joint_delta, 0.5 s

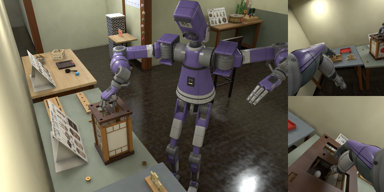R joints 93 64 -85 107 49 -79 79, 511 -325 329, 1 0 -100, 85 -52 1, 26, tips 15 26 124, 24 67 125, 6 67 125, -10 42 56. L joints 86 124 -67 119 139 -50 -23, 288 400 490, 17 -38 -91, -95 20 -26, 96, tips 15 12 123, 21 -106 124, 4 -106 125, -13 -107 122. Torso joints 521. Base. Camera 1410 439 1095, -74 -44 -51, -50 87 -2

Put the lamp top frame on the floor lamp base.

R488499498496493510510485t503527491i498484495m500487495r500499501 L500500499500500500499500
